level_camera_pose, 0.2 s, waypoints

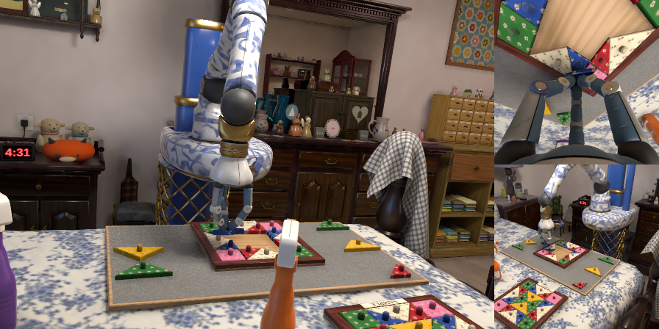R -13 306 866, 0 100 -1, 40 -1 -92, 4, tips 0 -11 146, 8 5 146, -9 5 146. Base. Camera 388, 2 20 98, 99 -10 0
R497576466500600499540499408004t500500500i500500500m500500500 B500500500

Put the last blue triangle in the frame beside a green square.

R508577468500600499508499400000t500502499i496498498m503499498
